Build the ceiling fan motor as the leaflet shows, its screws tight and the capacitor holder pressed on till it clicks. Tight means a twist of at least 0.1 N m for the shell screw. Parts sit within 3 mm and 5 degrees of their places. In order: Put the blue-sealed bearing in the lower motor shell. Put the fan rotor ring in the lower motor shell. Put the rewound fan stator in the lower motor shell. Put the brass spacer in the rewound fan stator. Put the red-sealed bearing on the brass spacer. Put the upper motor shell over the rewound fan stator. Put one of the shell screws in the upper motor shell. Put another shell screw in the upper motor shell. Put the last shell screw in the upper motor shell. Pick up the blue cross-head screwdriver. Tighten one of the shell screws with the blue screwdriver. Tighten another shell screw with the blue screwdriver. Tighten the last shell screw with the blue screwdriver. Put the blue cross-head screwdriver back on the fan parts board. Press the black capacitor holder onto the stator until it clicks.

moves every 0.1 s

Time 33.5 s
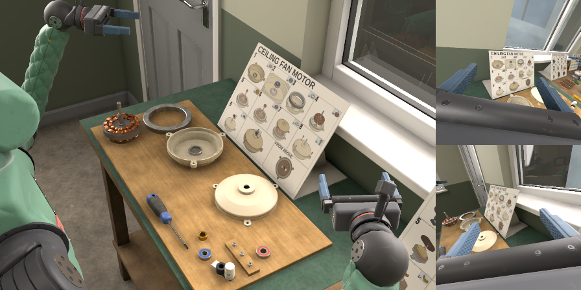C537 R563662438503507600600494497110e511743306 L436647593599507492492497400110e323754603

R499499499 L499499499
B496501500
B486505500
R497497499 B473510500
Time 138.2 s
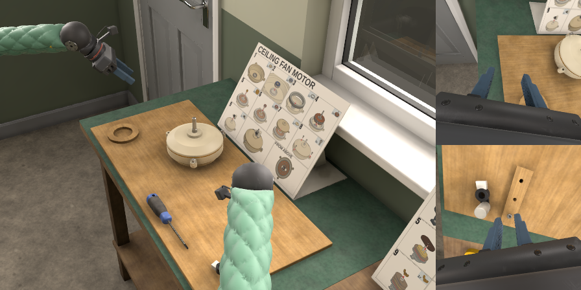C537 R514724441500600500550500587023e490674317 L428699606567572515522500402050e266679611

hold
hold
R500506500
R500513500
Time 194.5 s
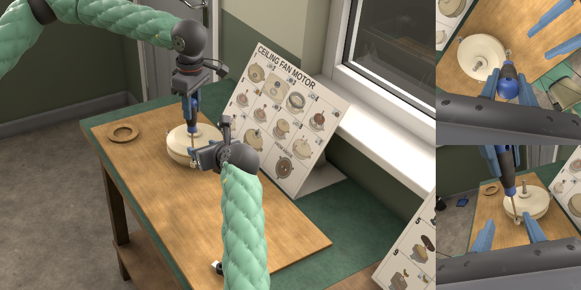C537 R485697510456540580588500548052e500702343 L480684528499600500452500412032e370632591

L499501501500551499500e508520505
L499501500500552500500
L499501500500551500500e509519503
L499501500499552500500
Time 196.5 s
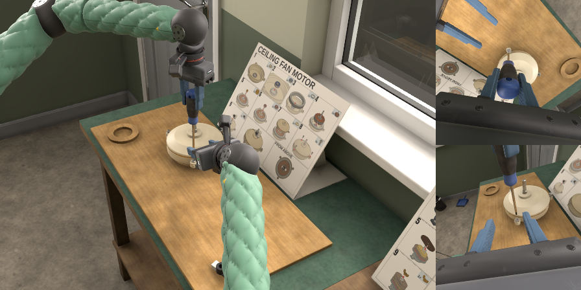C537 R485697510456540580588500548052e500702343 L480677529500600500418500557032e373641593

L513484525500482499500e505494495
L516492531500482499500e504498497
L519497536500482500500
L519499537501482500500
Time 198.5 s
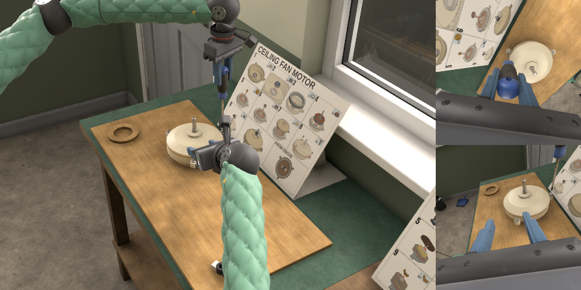C537 R485697510456540580588500548052e500702343 L500679564500600500440500420032e377638590

L498498500500448500500e506493493
L498499500500448500500
L498498499500449500500
L498498499500449500500
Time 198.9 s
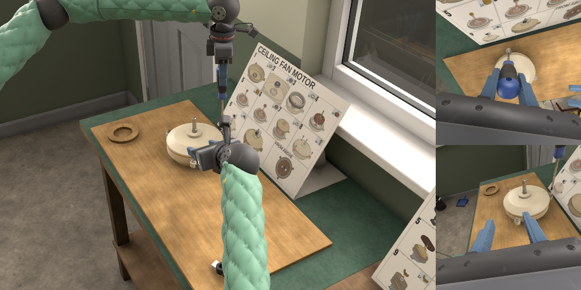C537 R485697510456540580588500548052e500702343 L500679563500600500513500401032e376633589

L499498500500450500500e506492492
L499498500501448500500
L499497499501449500500
L498498499500449500500
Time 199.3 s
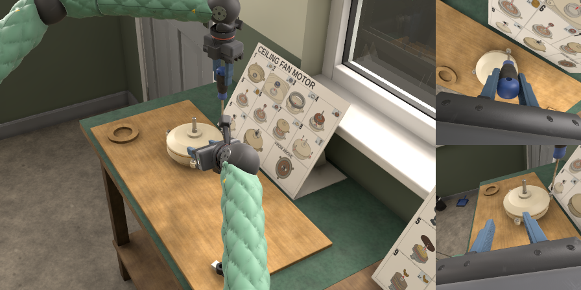C537 R485697510456540580588500548052e500702343 L500679563499600500578501437032e375628586

L499498500500449499500
L499499501500448500500e507491490
L498498500500449500500
L499497500500452500500
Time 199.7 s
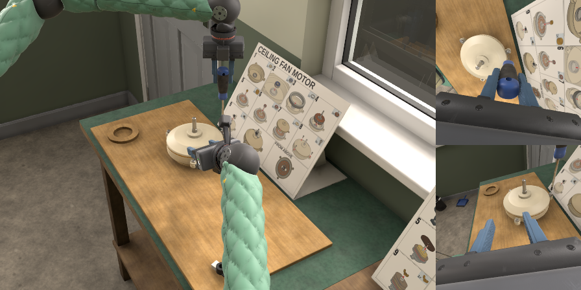C537 R485697510456540580588500548052e500702343 L500679563500600500600500508032e374622584

L499498500500470500500
L499499500500489500500
hold
hold
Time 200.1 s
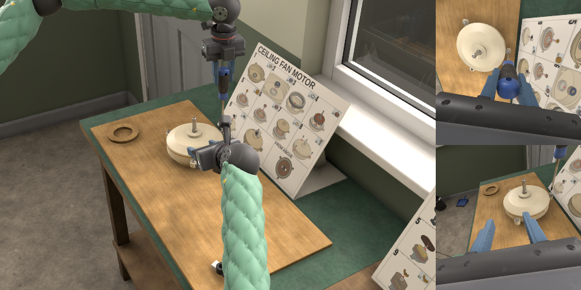C537 R485697510456540580588500548052e500702343 L501679563500600500594500535032e374621582

L498502500
L498507500
L498508500
L498507500
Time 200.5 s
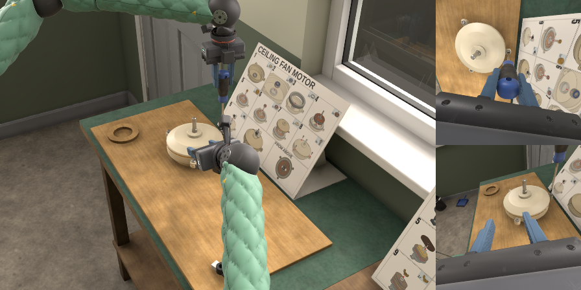C537 R485697510456540580588500548052e500702343 L500682563500600500594500535032e374622583

hold
hold
hold
L499500501
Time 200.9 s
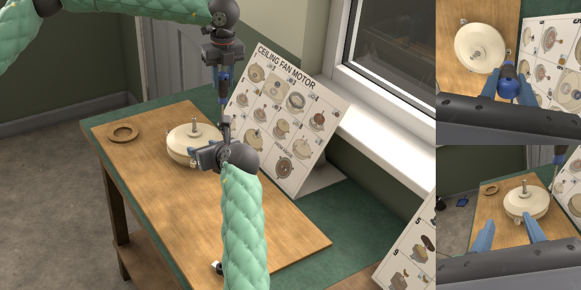C537 R485697510456540580588500548052e500702343 L500682563500600500594500535032e374622583

L499500501500503500500
L498500500500522500500
L498500500500544500500e508516504
L498500501499554500500
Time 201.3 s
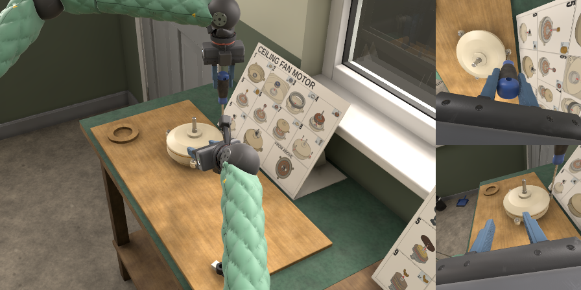C537 R485697510456540580588500548052e500702343 L500682563500600501600500503032e375624584

L498500501499556500500
L498500501499557499500
L498500501499557499500e509518504
L498500501500557500500
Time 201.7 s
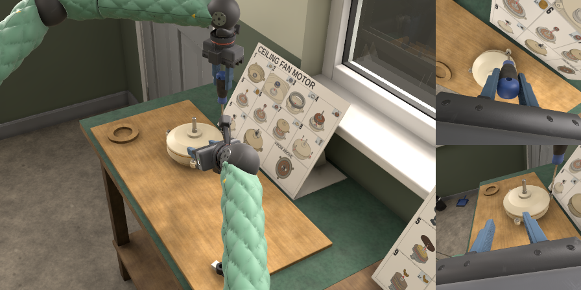C537 R485697510456541580588500548052e500702343 L500682563499600500577501436032e375630587

L498500501500557500500
L498500501500557500500
L498500502499556500500e509516502
L499500502499556500500
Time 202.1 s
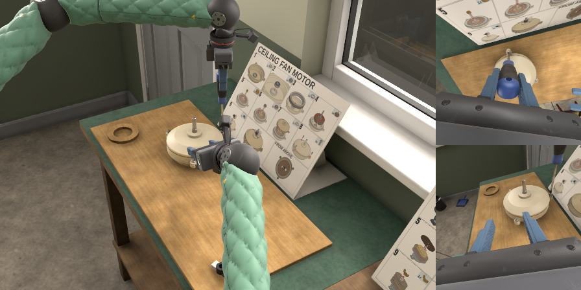C537 R485697510456541580588500548052e500702343 L500682563500600500494500400032e376635589

L499500501500556500500
L499500501500556499500
L499500501499556499500e508517502
L499500501499557500500
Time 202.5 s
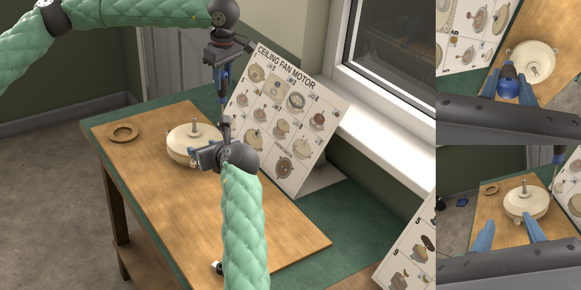C537 R485697510456540580588500548052e500702343 L500682564500600500423500437032e377641591

L499500500500556500500
L499500500500556500500e508514500
L499500501499556500500
L499500501499556500500
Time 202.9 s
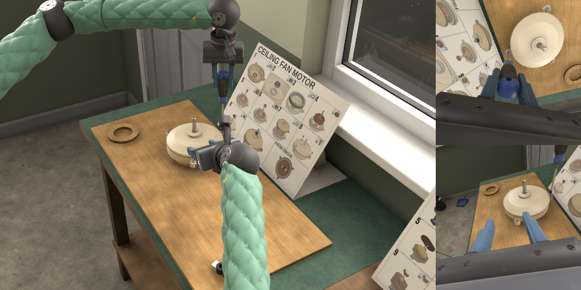C537 R485697510456540580588500548052e500702343 L500682563500600500401500514032e378644592

L499500500499557500500e508513499
L499500500500557500500
L499500499500556500500
L498500500500556500500
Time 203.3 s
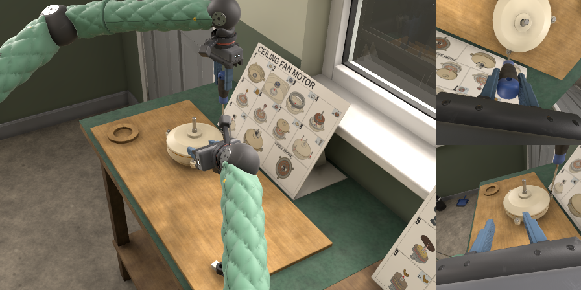C537 R485697510456540580588500548052e500702343 L501683563500600500444500583032e379648593

L498500500499552500500e506512499
L498500500499532500500
L499500500500513500500
hold
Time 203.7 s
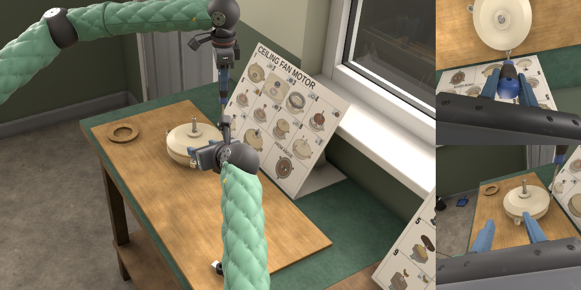C537 R485697510456541580588500548052e500702343 L501683563500600500490500600032e379650593

hold
L498498500500498500500
L498497500500493500500
L498496501500475500500
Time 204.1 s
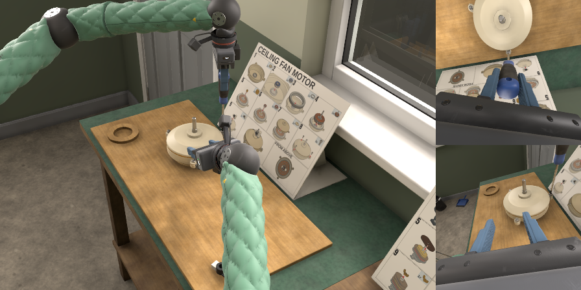C537 R485697510456540580588500548052e500702343 L501683563500600500488500599032e379650593

L498496501500456500500e504497496
L498497501500447500500e504494495
L498498500500445500500
L499498500500445500500
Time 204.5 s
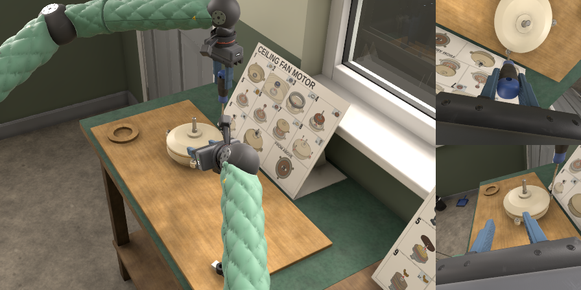C537 R485697510456541580588500548052e500702343 L500682564500600500431500573032e378647592

L499499501500446500500
L498498501500445499500e504495496
L497498500500445499500
L497498500500445500500
